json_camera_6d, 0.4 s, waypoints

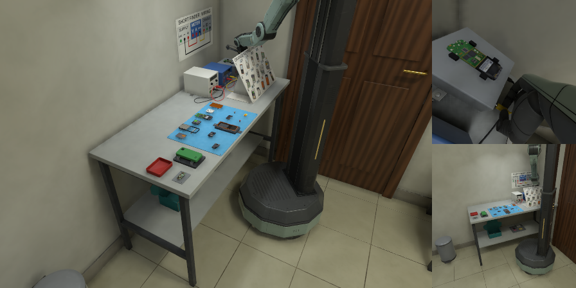R 185 -514 2132, -12 92 36, 54 -24 80, 0, tips 22 43 128, 25 66 131, 8 54 76, -14 51 67. Base. Camera 1668, -1 -81 -59
{"arm": {"position": [0.185, -0.514, 2.132], "rotation": [-0.830, -0.298, 0.471, 0.543, -0.243, 0.803], "gripper": 0.000, "thumb": [0.022, 0.043, 0.128], "index": [0.025, 0.066, 0.131], "middle": [0.008, 0.054, 0.076], "ring": [-0.014, 0.051, 0.067]}, "base": [0.000, 0.000, 0.000]}

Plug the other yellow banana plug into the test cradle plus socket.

{"arm": {"position": [0.179, -0.515, 2.136], "rotation": [-0.832, -0.299, 0.467, 0.540, -0.244, 0.806], "gripper": 0.000, "thumb": [0.025, 0.060, 0.120], "index": [0.029, 0.047, 0.118], "middle": [0.008, 0.054, 0.076], "ring": [-0.014, 0.051, 0.067]}, "base": [0.000, 0.000, 0.000]}
